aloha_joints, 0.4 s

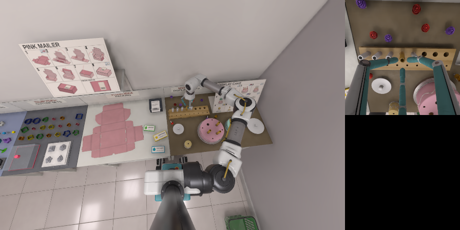R joints 95 35 -110 77 -83 74 -26, 596 -154 114, -1 -1 -100, -41 -91 1, 28, tips 0 -20 199, 17 10 199, -17 10 199. Torso joints 405. Base. Camera 51 -8 1108, 42 -1 -91, -3 -100 0
[1.653, 0.606, -1.921, 1.341, -1.446, 1.295, -0.446, 0.16, 0.000, -0.020, 0.199, 0.017, 0.010, 0.199, -0.017, 0.010, 0.199, 0.405, 0.000, 0.000, 0.000]

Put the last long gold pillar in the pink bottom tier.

[1.638, 0.611, -1.921, 1.341, -1.454, 1.270, -0.449, 0.16, 0.000, -0.020, 0.199, 0.018, 0.011, 0.199, -0.017, 0.010, 0.199, 0.405, 0.000, 0.000, 0.000]
